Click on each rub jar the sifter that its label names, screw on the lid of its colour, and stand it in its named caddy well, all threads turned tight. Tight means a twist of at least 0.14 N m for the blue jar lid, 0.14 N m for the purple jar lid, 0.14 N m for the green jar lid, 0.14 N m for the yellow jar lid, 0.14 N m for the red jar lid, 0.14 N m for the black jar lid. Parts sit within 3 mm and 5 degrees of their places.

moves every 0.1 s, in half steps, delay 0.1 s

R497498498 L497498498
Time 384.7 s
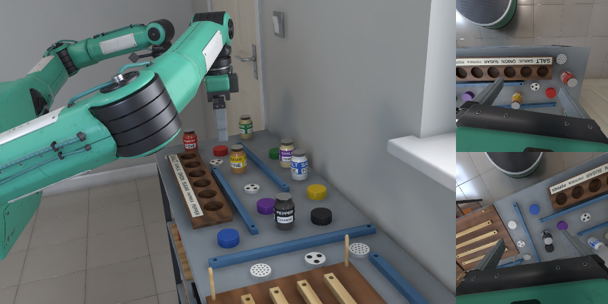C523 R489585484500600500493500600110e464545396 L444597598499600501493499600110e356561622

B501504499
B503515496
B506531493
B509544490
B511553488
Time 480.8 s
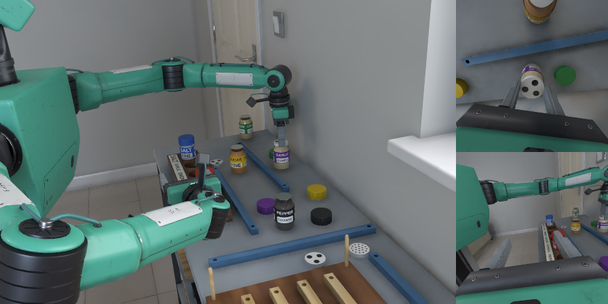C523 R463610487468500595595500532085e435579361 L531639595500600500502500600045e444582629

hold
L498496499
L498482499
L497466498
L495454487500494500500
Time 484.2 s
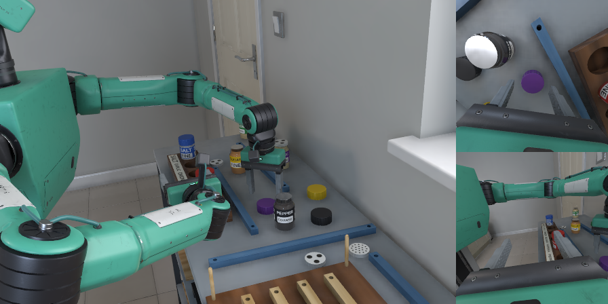C523 R463610487468500595595500532085e435579361 L513648525500600500410500543070e461589601

L499542509
L498540506
L501526503
L499516502
L497512501500502500460
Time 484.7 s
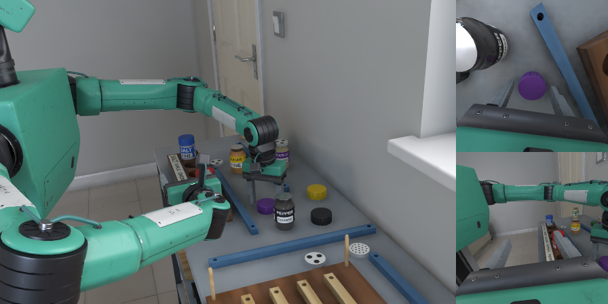C523 R463610487468500595595500532085e435579361 L513657527500600500410500543070e460594601

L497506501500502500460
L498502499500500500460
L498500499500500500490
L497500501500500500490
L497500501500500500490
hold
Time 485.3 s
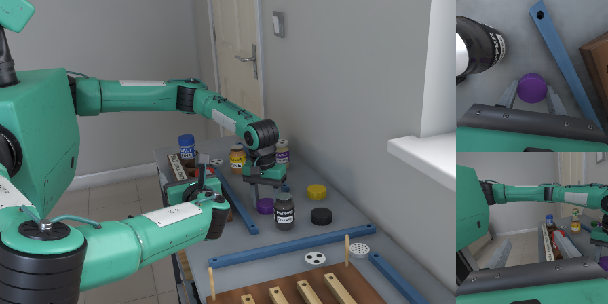C523 R463610487468500595595500532085e435579361 L513659527500600500410500544052e460595601

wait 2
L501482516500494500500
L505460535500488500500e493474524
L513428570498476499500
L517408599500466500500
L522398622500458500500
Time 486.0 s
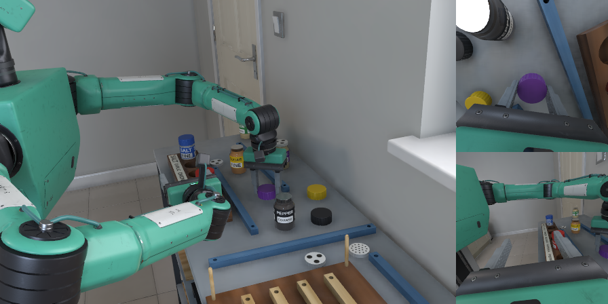C523 R463610487468500595595500532085e435579361 L515649536501600500405501532053e458590607

L526402635500452500500e461454568
L527426640500450500500e460466562
L527454640500450500500e465478551
L527484640502450501500e464492545
L528492639500450500500e469494537
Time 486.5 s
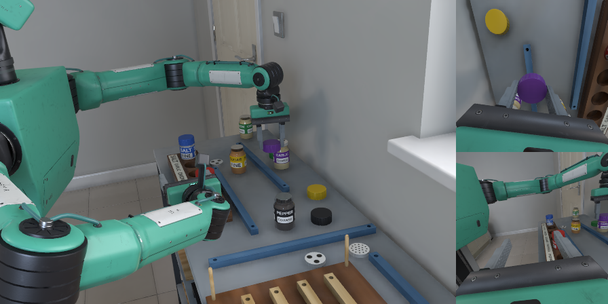C523 R463610487468500595595500532085e435579361 L522630572500600500401500489052e448581624

L523498628500456500500e471498531
L519498610501462498500
L514498578503472499500
L508496549503482499500
L502498521500492500500
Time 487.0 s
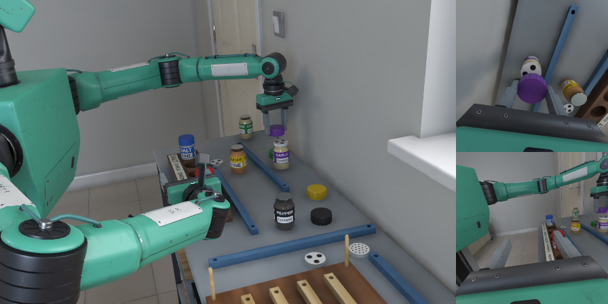C523 R463610487468500595595500532085e435579361 L527630600500600500410500456052e441580632

hold
hold
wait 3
L498498496
hold
hold
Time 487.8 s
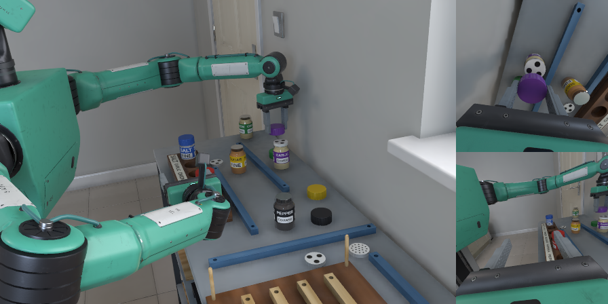C523 R463610487468500595595500532085e435579361 L527630601500600500411500455052e441580633

hold
L501502491
L506506480501500498500
L510512471
L510518468
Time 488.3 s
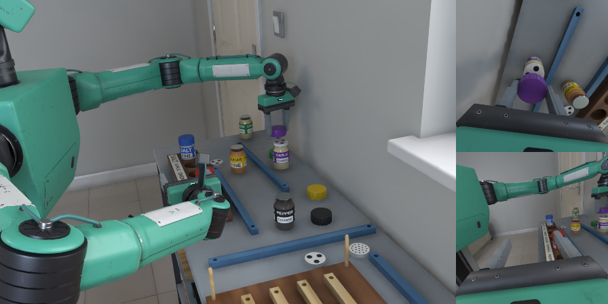C523 R463610487468500595595500532085e435579361 L529631599500600500411500455052e442580631

L506516480
L501510491500498500500
L498508499500488500500
L498508499498476499500
L498512499498468499500e502500497
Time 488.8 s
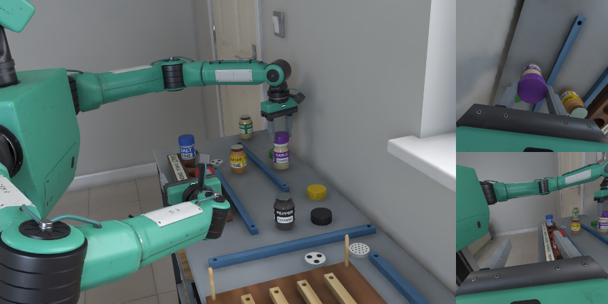C523 R463610487468500595595500532085e435579361 L530635595500600500414500449052e444582629

L497512501500468500500e503502495
L497512501500478500500
hold
hold
hold
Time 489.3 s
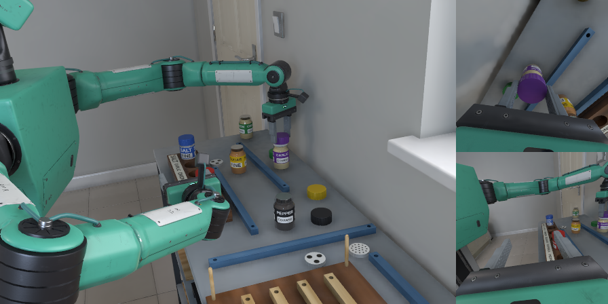C523 R463610487468500595595500532085e435579361 L530636595500600500425500434052e444582629

L497494498
L496478499500502500500
L490466510500514500500
L485466521500526500500
L483476527500532500500
